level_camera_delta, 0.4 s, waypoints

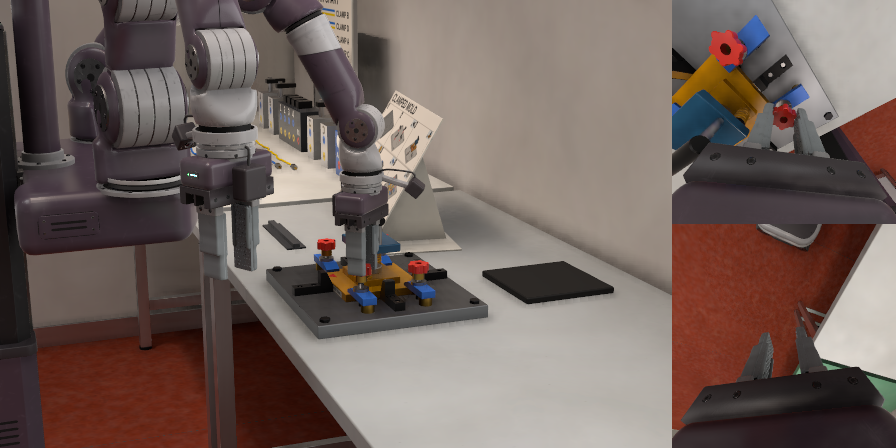R -121 341 1129, 0 100 0, 67 0 75, 34. L 36 500 1636, 0 100 0, -48 0 -88, 31. Base. Camera 592, 0 26 97, 100 1 0

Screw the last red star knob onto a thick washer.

R500500500 L499507500500500500469 B500500500
